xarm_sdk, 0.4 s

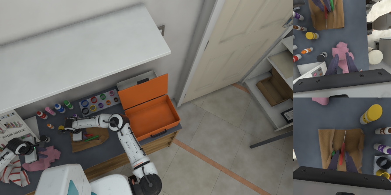R 484 43 14, -1 0 -100, 97 -23 -1, 25. L 438 271 112, 0 -1 -100, -100 1 0, 30. Base. Camera 63 -234 1281, 38 -15 -91, -38 -93 -1
right.set_servo_cartesian([484.2, 42.7, 14.2, -179.7, 0.2, 76.9])
right.set_gripper_position(163)
left.set_servo_cartesian([438.2, 271.0, 112.4, -179.9, -0.5, -90.7])
left.set_gripper_position(197)
base.move(0.0, 0.0, 0.0)

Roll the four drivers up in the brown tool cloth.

right.set_servo_cartesian([483.8, 42.5, 14.3, -179.7, 0.2, 76.9])
right.set_gripper_position(83)
left.set_servo_cartesian([438.3, 271.0, 112.4, -179.9, -0.5, -90.7])
base.move(-0.1, 0.0, 0.0)
